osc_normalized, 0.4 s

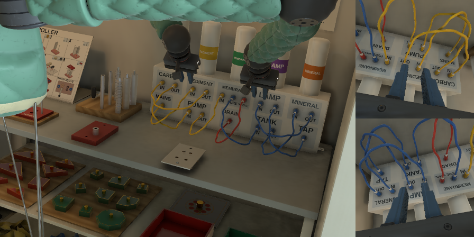R 853 -167 1084, 52 38 -77, -58 81 0, 23. L 703 44 1084, 52 37 -77, -58 81 0, 23. Base. Camera -172 -1197 1535, 53 77 -37, 84 -53 9

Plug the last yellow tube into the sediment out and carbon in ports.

[0.000, -0.005, -0.001, 0.000, 0.000, 0.000, 0.57, 0.001, -0.005, 0.000, 0.000, 0.000, 0.000, 0.58, 0.000, 0.000, -0.002]
